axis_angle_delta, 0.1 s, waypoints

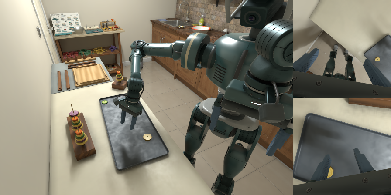R 384 -372 106, 31 -2 -95, -5 -100 0, 56. L 474 81 403, 0 0 -100, 0 -100 0, 110. Base. Camera 807 68 690, -65 -49 -57, -60 80 0

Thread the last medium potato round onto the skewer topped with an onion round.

right position: -5.6 7.7 -3.3; rotation: 0.05 0.23 0.97 7.0
left position: 0.0 0.0 0.0
base: 0.0 0.0 0.0
